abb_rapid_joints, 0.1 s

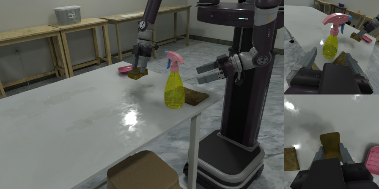R joints 19 29 77 50 64 10 -87, 480 -296 84, 35 4 -94, 10 -99 0, 50. L joints 11 60 33 97 -60 -74 -9, 467 82 150, 58 -73 -36, -78 -63 1, 94. Torso joints 851. Camera 1193 587 506, -57 -69 -45, -75 66 -5
T_ROB_R: MoveAbsJ [18.9,29.0,77.4,50.3,63.7,9.7,-86.8], vmax, fine, tool0;
T_ROB_R: g_MoveTo 50.1;
T_ROB_L: MoveAbsJ [11.4,60.0,33.4,96.8,-59.7,-74.1,-8.7], vmax, fine, tool0;
T_ROB_L: g_MoveTo 93.9;
Set_torso [850.7];

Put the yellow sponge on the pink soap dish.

T_ROB_R: MoveAbsJ [26.7,27.8,79.4,49.4,62.8,10.5,-87.5], vmax, fine, tool0;
T_ROB_R: g_MoveTo 49.1;
T_ROB_L: MoveAbsJ [11.4,60.0,33.4,96.8,-59.6,-74.0,-8.7], vmax, fine, tool0;
